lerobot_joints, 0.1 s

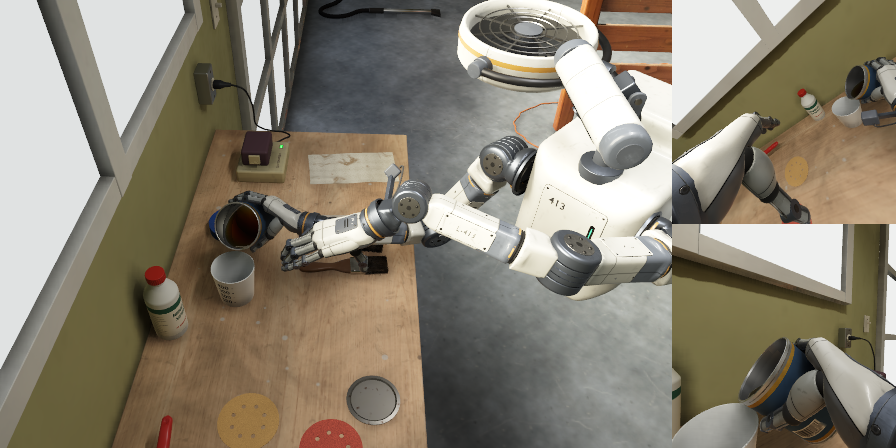R joints 10 22 23 92 -52 -44 96, 485 -566 152, 68 -54 -50, -11 -75 65, 96, tips 15 -10 123, 21 109 121, 4 107 126, -12 107 121, -29 105 102. L joints 108 -17 -84 46 83 -57 25, 520 -239 317, 15 -14 -98, -72 67 -20, 96, tips 15 24 116, 21 -118 118, 4 -119 118, -13 -119 114, -28 -114 95. Torso joints 627. Camera 988 301 1119, -48 -53 -70, -74 67 0
{"right_j1.pos": 9.9, "right_j2.pos": 21.7, "right_j3.pos": 22.6, "right_j4.pos": 91.9, "right_j5.pos": -51.7, "right_j6.pos": -44.0, "right_j7.pos": 95.9, "right_grip.pos": 100, "right_thumb_x.pos": 15.1, "right_thumb_y.pos": -10.3, "right_thumb_z.pos": 123.0, "right_index_x.pos": 21.0, "right_index_y.pos": 108.8, "right_index_z.pos": 121.0, "right_middle_x.pos": 4.2, "right_middle_y.pos": 106.6, "right_middle_z.pos": 125.8, "right_ring_x.pos": -12.2, "right_ring_y.pos": 107.5, "right_ring_z.pos": 121.4, "right_little_x.pos": -28.6, "right_little_y.pos": 105.3, "right_little_z.pos": 101.7, "left_j1.pos": 107.8, "left_j2.pos": -16.5, "left_j3.pos": -83.9, "left_j4.pos": 45.9, "left_j5.pos": 82.7, "left_j6.pos": -57.3, "left_j7.pos": 25.2, "left_grip.pos": 100, "left_thumb_x.pos": 14.9, "left_thumb_y.pos": 23.9, "left_thumb_z.pos": 115.7, "left_index_x.pos": 20.6, "left_index_y.pos": -118.0, "left_index_z.pos": 118.5, "left_middle_x.pos": 4.0, "left_middle_y.pos": -118.6, "left_middle_z.pos": 117.7, "left_ring_x.pos": -12.7, "left_ring_y.pos": -118.7, "left_ring_z.pos": 114.3, "left_little_x.pos": -27.7, "left_little_y.pos": -114.4, "left_little_z.pos": 94.7, "t1.pos": 627.2}

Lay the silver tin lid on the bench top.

{"right_j1.pos": 10.1, "right_j2.pos": 22.2, "right_j3.pos": 21.3, "right_j4.pos": 92.3, "right_j5.pos": -51.7, "right_j6.pos": -45.4, "right_j7.pos": 92.8, "right_grip.pos": 92, "right_thumb_x.pos": 9.6, "right_thumb_y.pos": 12.7, "right_thumb_z.pos": 125.0, "right_index_x.pos": 22.2, "right_index_y.pos": 94.9, "right_index_z.pos": 123.9, "right_middle_x.pos": 4.4, "right_middle_y.pos": 89.5, "right_middle_z.pos": 126.8, "right_ring_x.pos": -10.3, "right_ring_y.pos": 97.4, "right_ring_z.pos": 123.7, "right_little_x.pos": -28.5, "right_little_y.pos": 103.1, "right_little_z.pos": 103.2, "left_j1.pos": 107.9, "left_j2.pos": -16.3, "left_j3.pos": -83.9, "left_j4.pos": 46.2, "left_j5.pos": 82.6, "left_j6.pos": -57.3, "left_j7.pos": 25.4, "left_grip.pos": 100, "left_thumb_x.pos": 14.8, "left_thumb_y.pos": 24.1, "left_thumb_z.pos": 115.6, "left_index_x.pos": 21.3, "left_index_y.pos": -121.0, "left_index_z.pos": 115.1, "left_middle_x.pos": 4.1, "left_middle_y.pos": -118.6, "left_middle_z.pos": 117.7, "left_ring_x.pos": -12.7, "left_ring_y.pos": -118.7, "left_ring_z.pos": 114.2, "left_little_x.pos": -28.1, "left_little_y.pos": -114.7, "left_little_z.pos": 94.0, "t1.pos": 627.4}
